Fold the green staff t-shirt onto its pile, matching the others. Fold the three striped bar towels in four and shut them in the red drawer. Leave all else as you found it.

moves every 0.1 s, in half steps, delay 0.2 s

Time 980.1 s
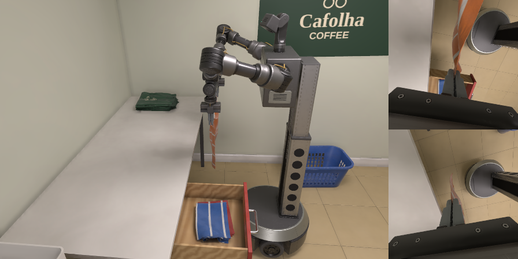C527 R534668704500600500599500485002e551568755 L518671599500600500599500485002e518567548

hold
hold
hold
hold
hold
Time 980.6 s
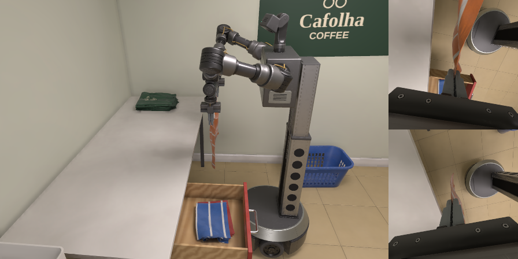C527 R534668704500600500599500485002e551568755 L518671599500600500599500485002e518567548

hold
R501502502 L500502497498502501500
R502506503 L499504496494502502500
R503510505 L501508494490500503500
R502510506 L498508494487500502500
R502512506 L500510493484500502500
R502514506500502500500 L499510491482500503500
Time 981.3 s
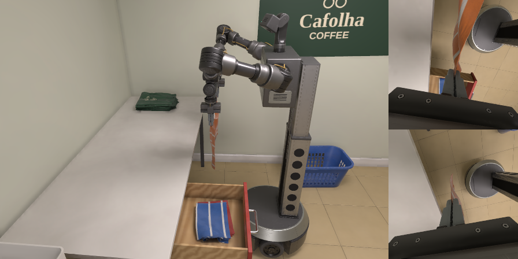C527 R535670705500600500599500485002e550570755 L518672598499600495599500485002e516567552

R502516506 L500512490482500503500
R502514506 L499510491482500503500
R502512506 L500510493482500503500
R502510506 L498508494485500503500
R501508504 L501506494490502503500
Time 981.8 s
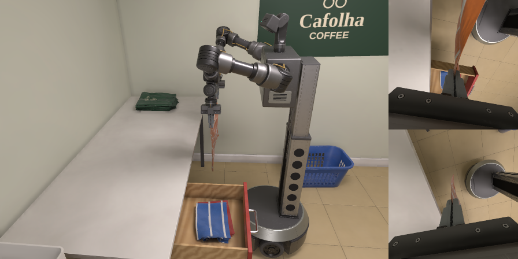C527 R535673706500600500599500484002e550573757 L518675596497598479599500485002e514568564

R501506502 L501504494493502500500
hold
hold
R500500500 L500500500
hold
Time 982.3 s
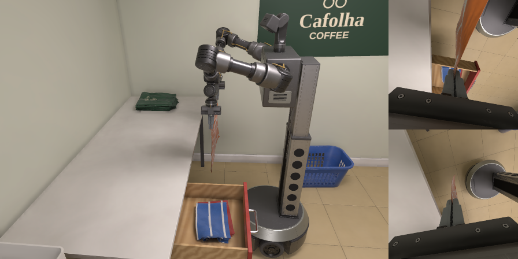C527 R535675707500600500599500484002e550574757 L518676595496596473599500484002e513569568

hold
hold
hold
hold
hold
hold
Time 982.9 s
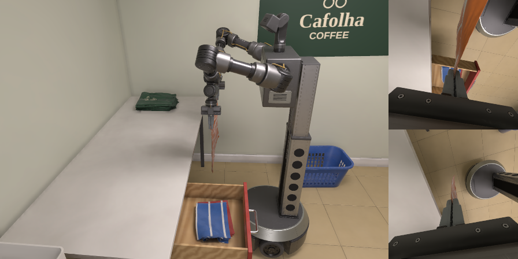C527 R535675707500600500599500484002e550574757 L518676595496596473599500484002e513569568

hold
R491508501 L491508501
R481516504501500502500 L480516502501500502500
R466526507 L466528504501500504500
R455534510501500504500 L456536504
R448540510 L450542506502500503500
R447542511501498504500e485528489 L446544507503500505500e487550492
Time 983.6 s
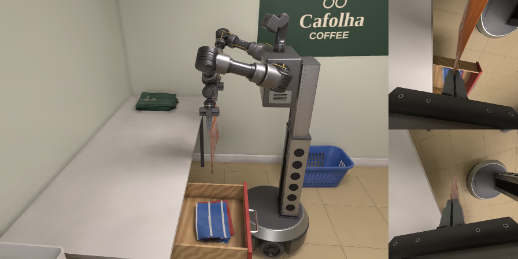C527 R529679708499600501599501484002e548578756 L512681596494596474599502484002e512573569

R444544511502498506500e484528487 L444546508505500507500e487554495
R444542511500500507500e484530487 L446546507502500506500e490548500
R444542511500500507500e487540492 L446544507502500506500e491546504
R445542512e489552495 L447544508502500506500e491556501
R451538510501500504500e489550495 L451540508e494548499
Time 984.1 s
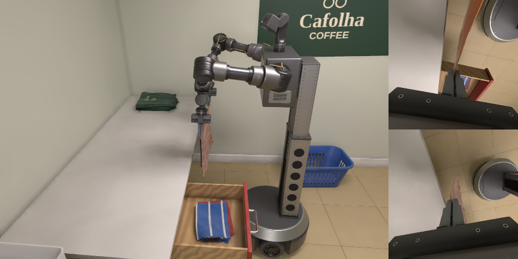C527 R517689711495600501599505485002e544586754 L500691597491597476599505485002e509585569

R457534509501500504500 L457536506502500503500e496540501
R466524504 L468526503502500503500e497524507
R476518505 L477518502
R490510503501500502500
L496502501501502502500
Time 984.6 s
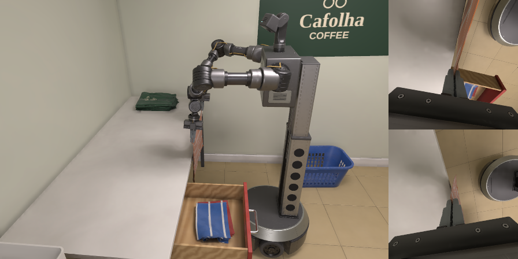C527 R505698713492600501599508485002e542595752 L489700599489597477599508486002e508594570

hold
hold
hold
hold
hold
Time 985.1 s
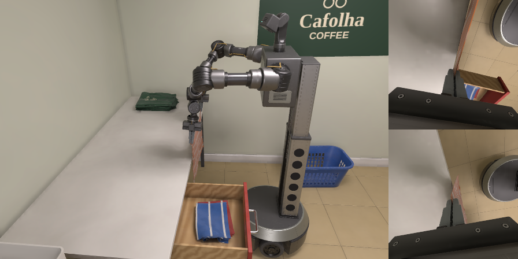C527 R505699713492600502598508485002e542595752 L488701599488597478598509485002e508594570

hold
hold
B503500500
B510500500
B521500500
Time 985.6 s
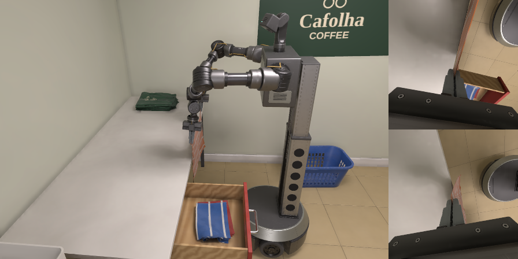C527 R505699713492600502598508485002e541595752 L488701599488597477598509485002e508594570

B533500501
B544500501
B553500501
R496502501 B560500501
B564500501
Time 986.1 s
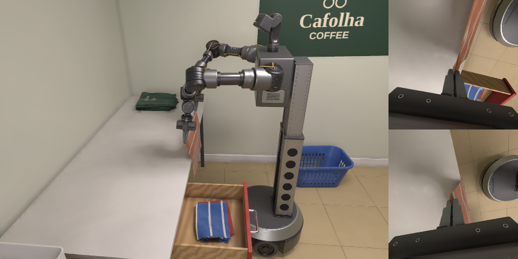C527 R490698715491600502598509485002e523595754 L473700601488597478598509485002e490594572

B565500501
B565500501
B563500501
B559500501
B552500501
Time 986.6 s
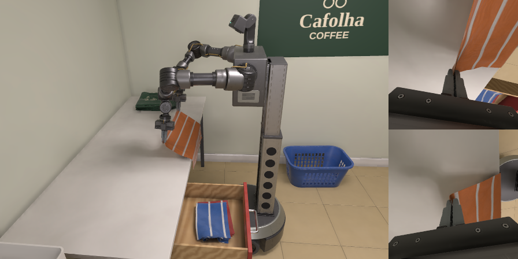C527 R453699721492600502599508485002e490595759 L437701606488597477599509485002e457594577

B543500501
B534500500
B523500500
B511500500
hold
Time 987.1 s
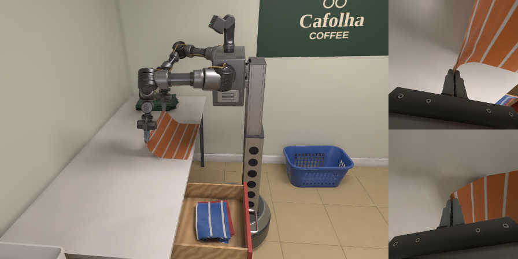C527 R432699723492600502599508486002e469595762 L417701609489597477599508486002e436594580

hold
hold
hold
hold
hold
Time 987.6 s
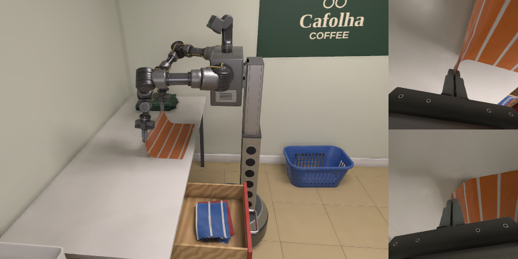C527 R432698723492600502599509486002e468595762 L416701609488597477599509486002e436594580

hold
hold
R494504502501500502500 L492504503500500503500
R481514504501500504500 L481512504501500504500e499520498
R469524508502500506500 L469522508501500504500e498534497
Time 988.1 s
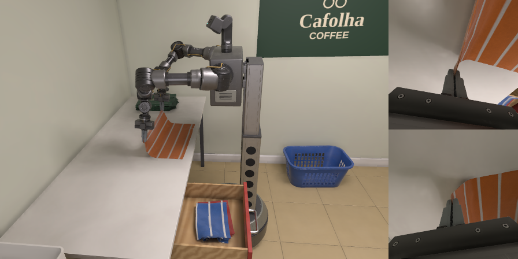C527 R431699724491600502599509486002e468595762 L415701609488597477599509486002e436595580

R461528511500500507500 L461528508500502507500
R458532510501500509500 L457530511501502509500
R454534511501500512500 L453530514503502510500
R454536511503500510500 L454532511503502510500e500548510
R453536509503500510500e495548489 L454536511501502512500e503552510
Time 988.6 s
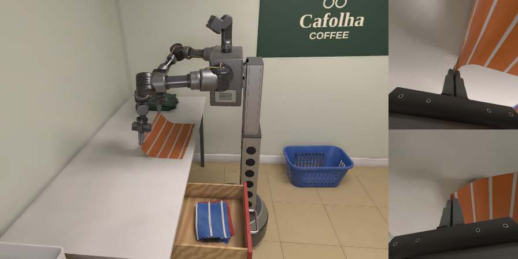C527 R423705726486599502598514485002e467601760 L407707611483596478598514485002e436602583

R453538506501500512500 L453536506501500512500e504542509
R454538508501502512500 L454534508501500512500e504530519
R455540510501500512500 L457534509501500512500e506528518
R457540509501500512500 L460534509502500513500
R460536506501500512500 L462530505504500512500
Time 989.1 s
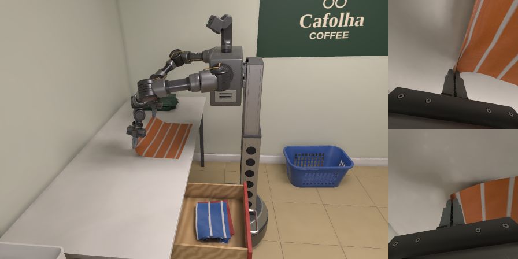C527 R411715728478597504596523485002e465611756 L395716614475595479596522485002e436613587

R466532504503500510500 L468528503503502510500
R475524503503500508500 L475520503e505530504
R484518502502500506500 L482514503501500504500e506528501
R490508503 L491508501
L497502500500500503500
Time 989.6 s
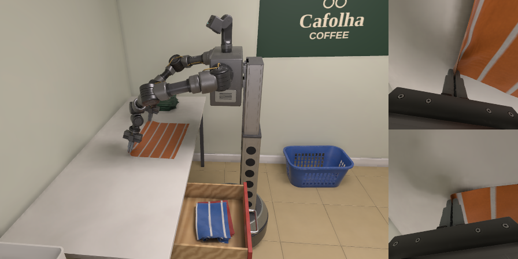C527 R402723729470595505594530485002e465618751 L387723615467593481594530485002e438620589

hold
hold
hold
hold
hold
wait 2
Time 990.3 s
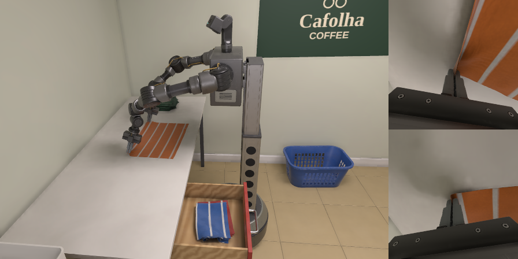C527 R402724729469595505594531486002e465619751 L386723615466592481594531485002e438621590

hold
R507492500 L507492500
R515482497 L513484498
R524470495 L522474497
R531464495 L528470495
R538462495 L535468494
R543464494498500501500 L537468493
R544464493 L540468494
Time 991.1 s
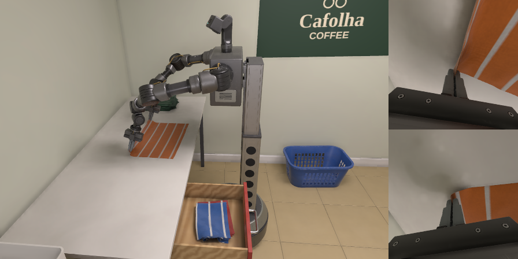C527 R407718729469595505594531486002e466613757 L391718614466592481594531485002e437616584

R547466494e511468526 L544470493501500502500
R550468491 L547472494
R553474492 L547476491
R555478491501500502500 L549480492
R554482493 L551484493
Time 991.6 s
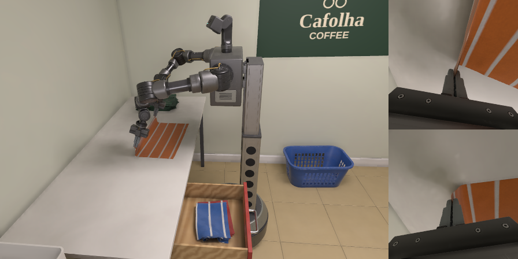C527 R419709727469595504594532485002e470606765 L402710613465592481593532485002e436610577

R556486492 L553488492
R557490491 L550490491500498500500
R559492490 L553494492
R557496491e506496505 L553496492
R557500491e502496503 L553500492e499488513
